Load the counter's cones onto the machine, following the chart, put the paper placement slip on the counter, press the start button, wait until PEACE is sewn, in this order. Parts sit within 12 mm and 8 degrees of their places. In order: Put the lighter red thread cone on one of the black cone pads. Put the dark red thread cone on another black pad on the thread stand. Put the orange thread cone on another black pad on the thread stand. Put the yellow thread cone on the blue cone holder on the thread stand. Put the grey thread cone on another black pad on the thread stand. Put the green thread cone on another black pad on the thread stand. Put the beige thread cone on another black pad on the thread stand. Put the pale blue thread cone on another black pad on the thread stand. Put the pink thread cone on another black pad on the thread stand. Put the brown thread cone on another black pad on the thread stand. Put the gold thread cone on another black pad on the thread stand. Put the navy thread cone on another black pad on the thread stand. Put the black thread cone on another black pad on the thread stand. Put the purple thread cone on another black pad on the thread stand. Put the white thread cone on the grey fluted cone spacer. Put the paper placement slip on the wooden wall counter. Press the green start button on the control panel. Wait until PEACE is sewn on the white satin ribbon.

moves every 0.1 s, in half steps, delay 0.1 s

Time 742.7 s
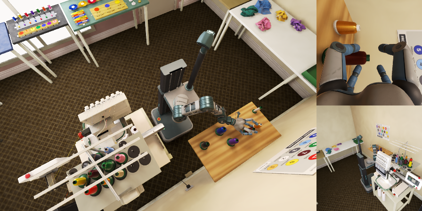C568 R694805320594504467479429432075t500453658i547500658m500547658r453500657e586750352

R500500500
Rt500506500i494500500m500494500r506500500
Rt500512500i488500500m500488500r512500500
Rt500512500i488500500m500488500
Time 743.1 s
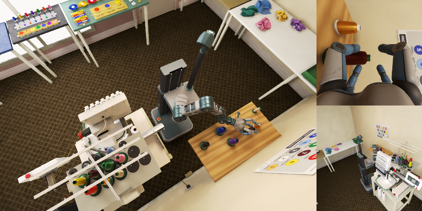C568 R694805320594504467479429432070t500455658i545500658m500545658r455500657e586751352

Rt500512500i488500500m500487500r512500500
Rt500501500i494500500m500494500r502500500
Rt500505498i495500498m500495498r509500497
Rt500509496i490500495m500490495r517500494
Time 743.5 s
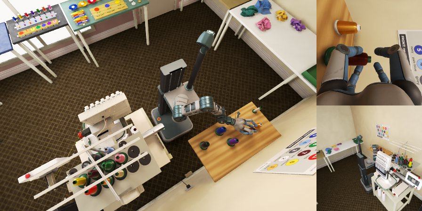C568 R694805320594504467479429432051t500462659i532500658m500532658r460500659e586751352

Rt500513495i486500493m500486493r521500492
Ri489500495m500489495
Rr519500493
Ri499500499m500499499
